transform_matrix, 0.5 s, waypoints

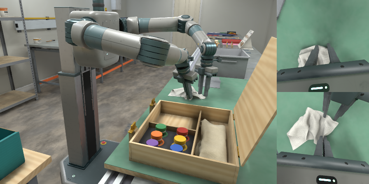R 584 46 23, 21 35 -91, 85 -52 0, 3. L 653 122 20, 0 0 -100, 76 -65 0, 34. Base. Camera 681 -1084 447, -32 88 -35, 94 34 1
right matrix: 0.481 0.851 0.210 0.584 0.777 -0.525 0.348 0.046 0.406 -0.004 -0.914 0.023; gripper: 0.003
left matrix: 0.652 0.759 -0.001 0.653 0.759 -0.652 0.001 0.122 0.000 -0.001 -1.000 0.020; gripper: 0.034
base: 0.000 0.000 0.000

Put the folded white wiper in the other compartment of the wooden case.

right matrix: 0.481 0.851 0.210 0.583 0.777 -0.525 0.347 0.046 0.406 -0.004 -0.914 0.023; gripper: 0.002
left matrix: 0.653 0.757 -0.003 0.653 0.757 -0.653 0.000 0.122 -0.002 -0.003 -1.000 0.012
